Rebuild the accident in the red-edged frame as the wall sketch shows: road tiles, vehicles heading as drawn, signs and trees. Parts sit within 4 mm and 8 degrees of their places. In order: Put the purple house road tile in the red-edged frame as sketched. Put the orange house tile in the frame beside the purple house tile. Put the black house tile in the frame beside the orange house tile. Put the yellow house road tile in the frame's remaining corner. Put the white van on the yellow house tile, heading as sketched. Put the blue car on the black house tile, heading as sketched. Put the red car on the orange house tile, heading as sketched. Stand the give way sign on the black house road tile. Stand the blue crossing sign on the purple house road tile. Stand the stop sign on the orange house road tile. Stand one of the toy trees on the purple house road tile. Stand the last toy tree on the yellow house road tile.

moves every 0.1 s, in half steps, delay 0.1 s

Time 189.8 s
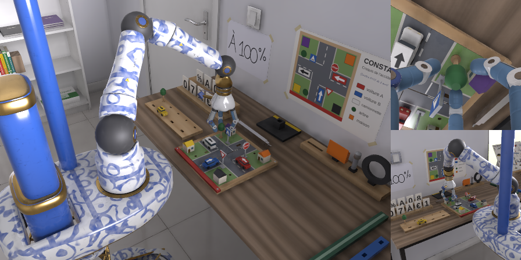C535 R527692526500600500585500553042t500471646i525514646m475515646e456590512

R477436525
R456436550500498500500m498501500e452482490
R440450571e445494498
R430468582e447502504
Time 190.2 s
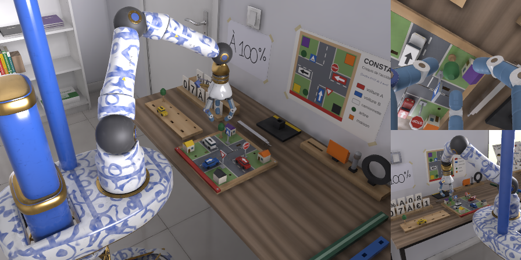C535 R521679533500600500584500554047t500468646i527516646m472516646e447586509

R427478587e452510508
R425484588
R426490586
R425494588
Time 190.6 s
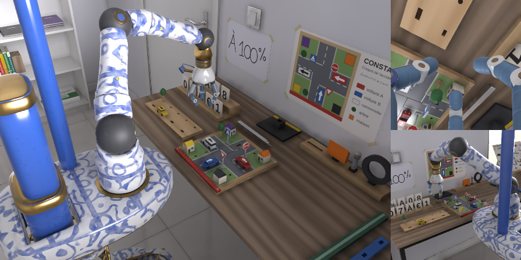C535 R506675552500600499584500554048t500468646i528516646m472516646e438589511

R424496590502498501500e469528518
R425498588e473534520
R426502586e479536521
R426504586e486538524
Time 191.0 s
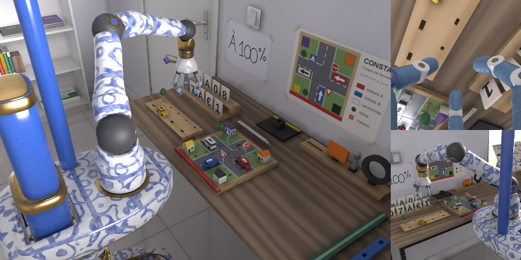C535 R490674570501600500584500555048t500468646i528516646m472516646e432596515

R425508588
R428512585
R433518581
R438524575502498501500
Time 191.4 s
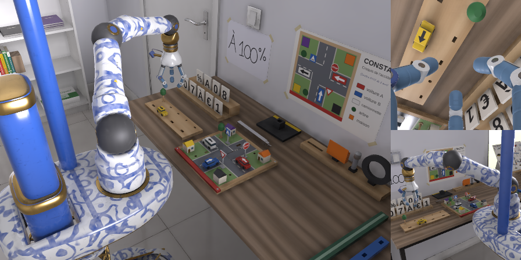C535 R474676589501600499584500554048t500468646i528516646m472516646e432605521

R458532551
R478534527
R493522510
hold
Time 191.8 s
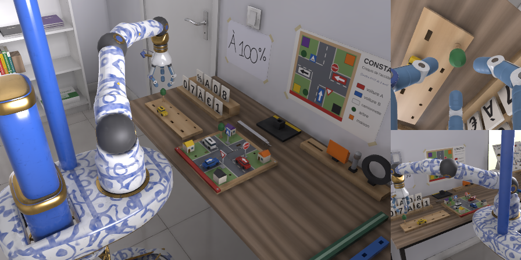C535 R466682598501600499583500555048t500468646i528516646m472516646e433612524

hold
hold
R502514501t500502500i498499500m502499500
R502530501t500504500i496498500m504498500e494520508
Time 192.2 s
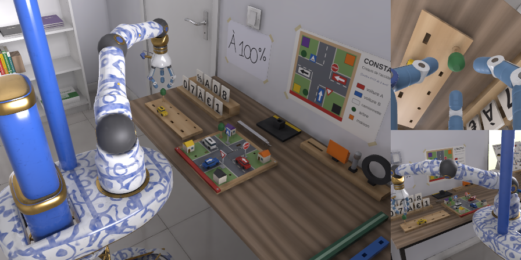C535 R467683598500600500583500555048t500468646i528516646m472516646e433612524

R502538501e494522508
R500536500t500504500i497498500m504498500
R501528498t500504500i497498500m504498500
R500518500i497498500m504498500
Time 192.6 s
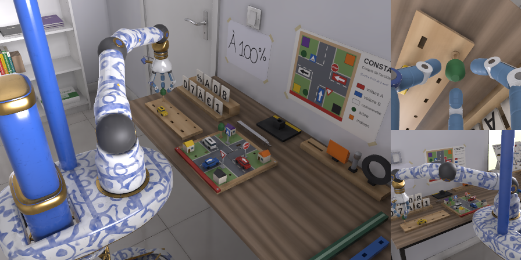C535 R467690598500600500583500555038t500473646i524514646m477514646e432616525

R500508500t500504500i497498500m504498500
Ri496498500m504497500
Rt500504500m504497500
Rt500504500i496498500m504497500
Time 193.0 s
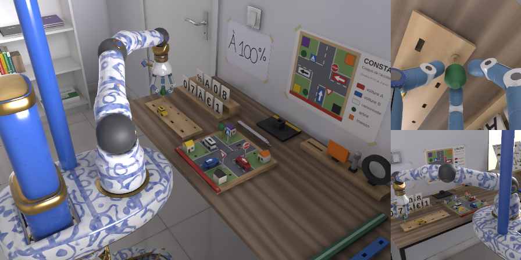C535 R467692598500600500583500555029t500477646i520512646m481511647e432617526

Ri496498500m504498500
Rt500504500m504498500
Rt500499500i499499499m502499499
Rt500505498i493496497m508496496
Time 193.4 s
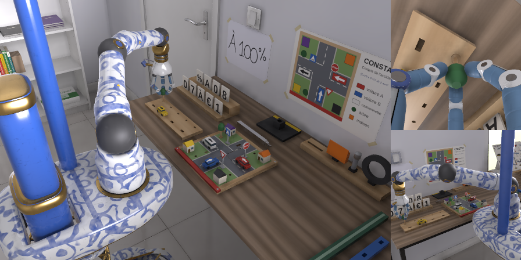C535 R467692598500600500583500555023t500480646i518510647m484509647e432616525

Rt500509495i487492493m513492492
Rt500513494i484491491m516491491
R500494500m515492492
R500488500t500511495i485492492
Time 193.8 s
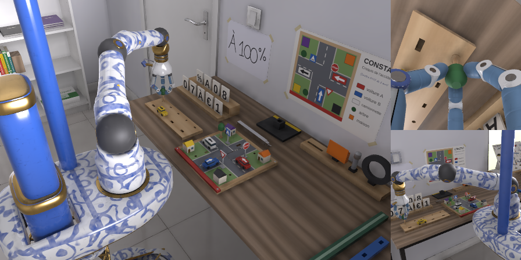C535 R467692598500600500583500555020t500482645i516509646m485508646e432616525

R500482500
R500482500
R501488498
hold
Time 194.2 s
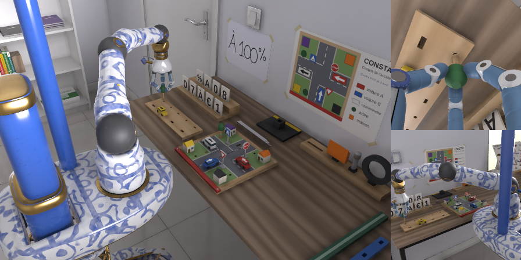C535 R467689598500600500583500555020t500482645i516509646m485508646e432615525

R500500500
hold
R500494496
R505478485
R511462468
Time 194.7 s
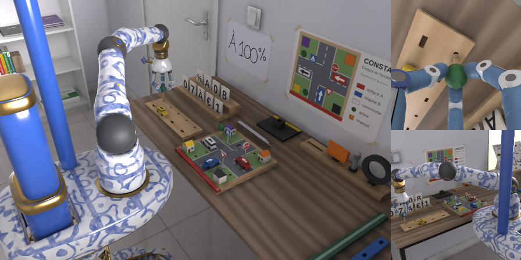C535 R467687597500600500583500555020t500482645i516509646m485508646e432613524

R522458440
R530462414e468434460
R533470403e470436457
R534476401e479440457
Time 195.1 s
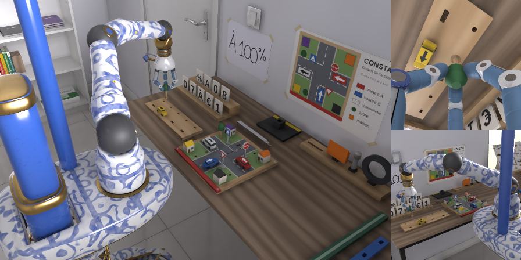C535 R472679581500600501583499555020t500482645i516509646m485508646e426600516

R537482398e485442457
R537486398496502498500
R535488399
R536490397
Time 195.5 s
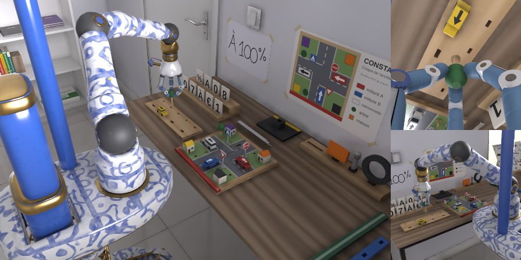C535 R480676560500600500584499555020t500482645i516509646m485508646e424587507

R537492398e505458458
R537494400e507462461
R537494400e512464461
R537496398e514464460
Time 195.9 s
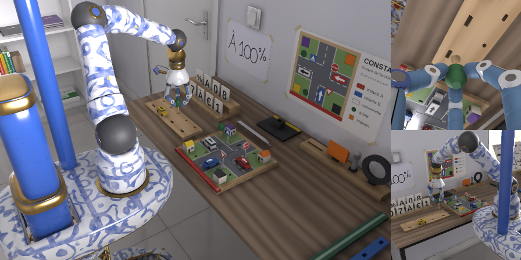C535 R487675539500600500584500555020t500482645i516509646m485508646e425578497

R538498396498502499500i486491492e519466460
R536500397e523468462
R536502397e524472463
R537504400e527476466
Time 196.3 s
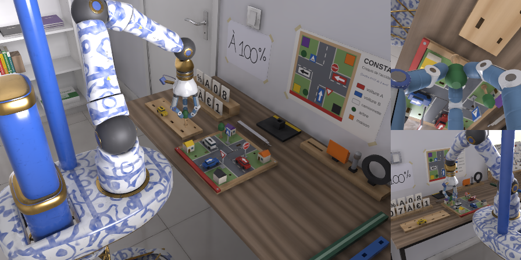C535 R494675518500600500584500554020t500482645i516509646m486508646e430571488

R537506398e531478468
R534518410e534484481
R525542434e538498505
R516556461
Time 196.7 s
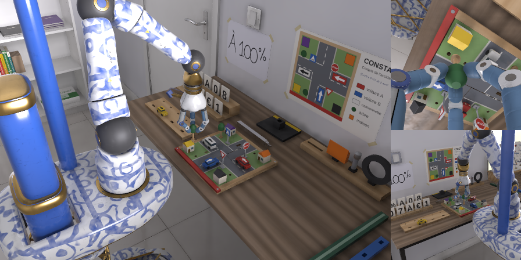C535 R500680500500600500584500554020t500482645i516509646m486508646e438567484

R508554484
R503538495
R500518500
hold
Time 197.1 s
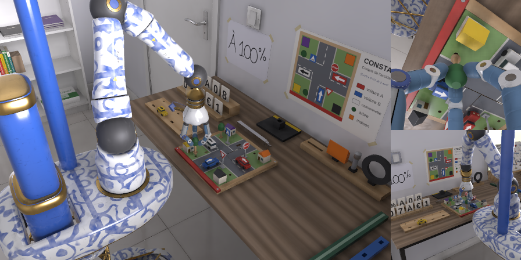C535 R501688497500600500584500554020t500482645i516509646m486508646e442570489

R500500500
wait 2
R500502500
R502506501
R502508501
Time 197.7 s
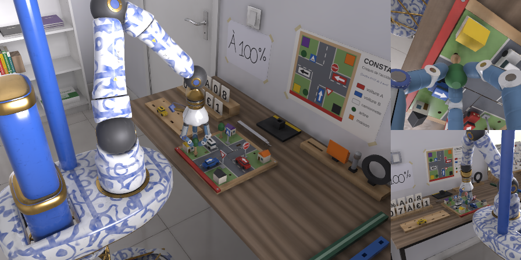C535 R501689497500600500584500554020t500482645i516509646m486508646e443570489

R500508500
R498510499
R500510500
R500508500
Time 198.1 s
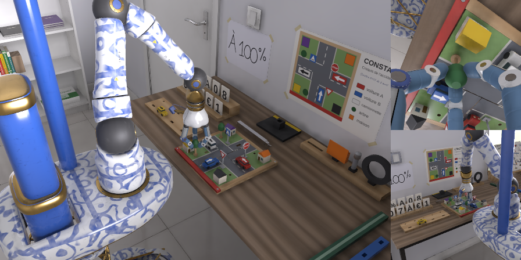C535 R501691497500600500584500554020t500482645i516509646m486508646e444571491

R500504500
hold
hold
R500502500t500509496i488493494m511494494
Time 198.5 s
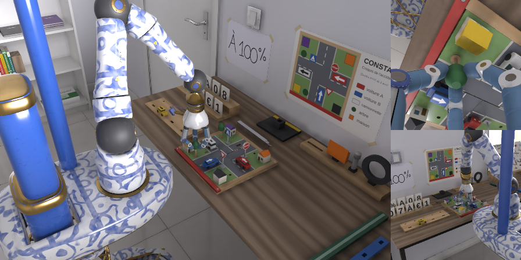C535 R501692498501600500584500554020t500482645i516509646m485508646e444571491

Rt500504499i495497498m504497498
Rt500499500i501500500m499500500
Rt500499500i501501500m499501500
Rt500498500i502501500m499501500
Rt500498500i502501500m499501500
Rt500495500i504502500m495503500
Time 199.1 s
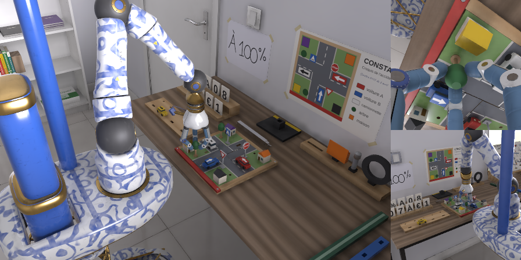C535 R501692498500600500584500554024t500479646i518510646m483509646e445571491

Rt500491500i507504500m491506500
hold
R500490500t500497501i504502501m495503501
R500472500t500494501i506504501m493504501
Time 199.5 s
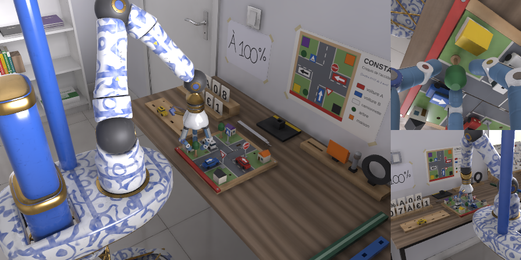C535 R501692498500600500584500554041t500471646i524514646m476514646e444571491

R500450500t500489500i510506500m490506500
R502430501t500487500i511507500m489507500e465480461
R506418507m492505500e464484463
R511414514e469488467
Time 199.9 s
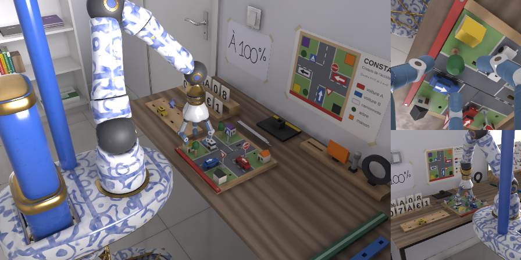C535 R502680498501600500584500554063t500460647i534520647m466520647e438567483

R518420526i502501500e484496483
R528430540e497502505
R530450543499500502500e510508520
R529478541e517512530
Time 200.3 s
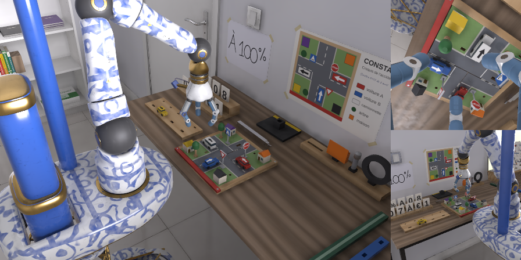C535 R506665504500600500584500554069t500457647i537521647m463521647e437566482

R520496527
R509502513
hold
hold
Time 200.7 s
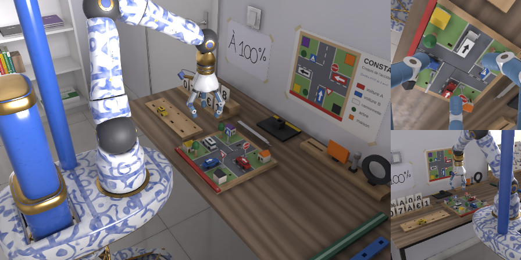C535 R509663509500600499584501554069t500457647i537521647m463522647e439568486

hold
hold
hold
hold
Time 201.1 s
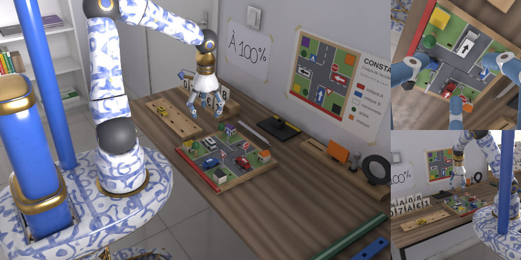C535 R509663509500600500584500554069t500457647i537521647m463522647e439568486

hold
hold
hold
hold
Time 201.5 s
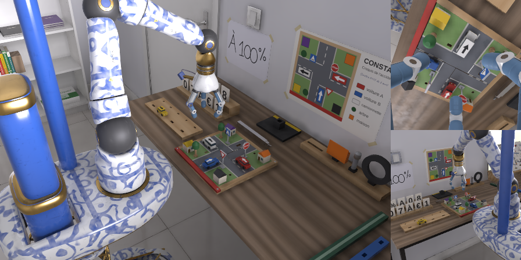C535 R509663509500600500584500554069t500457647i537521647m463522647e439568485

done
